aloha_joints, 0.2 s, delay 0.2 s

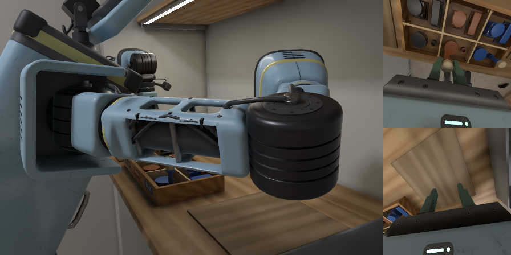R joints 114 68 -70 118 94 -104 71, 441 -341 140, 0 0 -100, -35 -94 0, 48. L joints 138 41 -87 133 -71 92 85, 347 143 172, 0 0 -100, -12 -99 0, 26. Torso joints 352. Base. Camera -32 -761 358, 51 84 -19, 85 -53 -4
[2.401, 0.724, -1.518, 2.324, -1.245, 1.603, 1.487, 0.23, 1.986, 1.181, -1.214, 2.053, 1.638, -1.809, 1.233, 0.44, 0.352, 0.000, 0.000, 0.000]

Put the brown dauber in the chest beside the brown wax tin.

[2.382, 0.499, -1.564, 2.263, -1.301, 1.526, 1.642, 0.18, 1.988, 1.181, -1.213, 2.054, 1.640, -1.811, 1.234, 0.44, 0.351, 0.000, 0.000, 0.000]
